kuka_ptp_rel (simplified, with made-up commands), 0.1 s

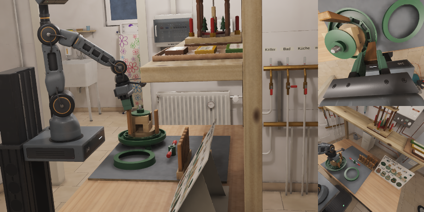R joints -22 -11 137 -5 44 25, 344 101 228, 18 0 -98, 0 -100 0, 30. Torso joints 585. Base. Camera 875 -1728 657, -20 95 -22, 98 19 -6

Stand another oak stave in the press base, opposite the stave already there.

PTP_REL {A1 -4.03, A2 -2.57, A3 1.90, A4 -0.74, A5 1.03, A6 4.43}
GRIP(19.9)
